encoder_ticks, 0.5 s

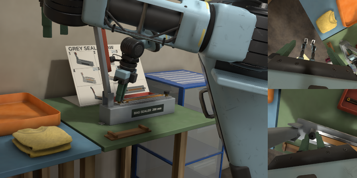R joints -31 105 26 124 71 -58 65, 392 -407 100, 21 -5 -98, -24 -97 -1, 23. L joints 119 9 -70 76 -85 113 -110, 496 20 380, 0 0 -100, 0 -100 0, 110. Torso joints 463. Base. Camera 177 869 441, 12 -97 -23, -99 -13 4
1694,3237,2341,3463,2852,1391,2792,23,3401,2148,1247,2914,1077,3330,795,110,463,0,0,2048

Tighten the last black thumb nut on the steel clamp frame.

1745,3198,2303,3429,2950,1437,2313,39,3401,2149,1247,2914,1076,3330,794,110,463,0,0,2048
